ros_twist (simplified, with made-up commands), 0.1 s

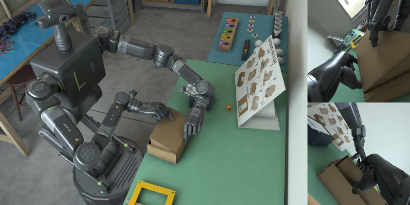R 470 30 903, 61 0 -79, 74 34 58, 32, tips 15 15 125, 15 79 125, 7 43 74, -10 40 66, -22 39 59. L 589 32 857, 0 -26 -96, 0 96 -26, 41, tips 14 -8 125, 14 -85 126, 6 -43 74, -10 -40 66, -21 -39 59. Base. Camera 861 -672 1825, -38 60 -70, 89 46 -9

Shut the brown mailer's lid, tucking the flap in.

right_twist: {linear: {x: 0.000, y: 0.000, z: 0.000}, angular: {x: 0.00, y: 0.00, z: 0.00}}
right_gripper: {position: 0.030}
right_thumb: {thumb_x: 0.000, thumb_y: 0.000, thumb_z: 0.000}
right_index: {index_x: 0.000, index_y: 0.000, index_z: 0.000}
right_middle: {middle_x: 0.000, middle_y: 0.000, middle_z: 0.000}
right_ring: {ring_x: 0.000, ring_y: 0.000, ring_z: 0.000}
right_little: {little_x: 0.000, little_y: 0.000, little_z: 0.000}
left_twist: {linear: {x: 0.000, y: 0.000, z: 0.000}, angular: {x: 0.00, y: 0.00, z: 0.00}}
left_gripper: {position: 0.000}
left_thumb: {thumb_x: 0.010, thumb_y: -0.163, thumb_z: -0.050}
left_index: {index_x: 0.022, index_y: 0.162, index_z: -0.050}
left_middle: {middle_x: 0.000, middle_y: 0.000, middle_z: -0.010}
left_ring: {ring_x: 0.000, ring_y: 0.000, ring_z: -0.010}
left_little: {little_x: 0.003, little_y: 0.004, little_z: -0.027}
cmd_vel: {linear: {x: 0.000, y: 0.000}, angular: {z: 0.00}}
